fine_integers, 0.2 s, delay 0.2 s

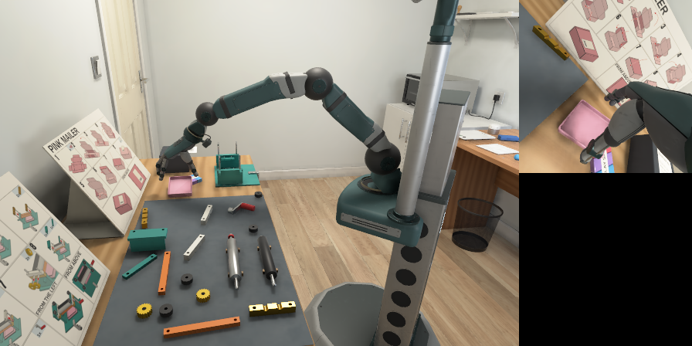R 636 385 65, 6 -10 -99, 74 67 -2, 96, tips 15 -11 123, 24 105 125, 6 105 126. Base. Camera -170 1121 527, 50 -77 -39, -84 -55 1
63551,38518,6539,12306,27817,-1041,9600,1510,-1133,12329,2428,10492,12461,635,10530,12562,0,0,0

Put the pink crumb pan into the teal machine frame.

63663,38195,3125,12260,27677,-788,9600,1523,-1098,12345,2421,10502,12457,624,10468,12534,18,0,3
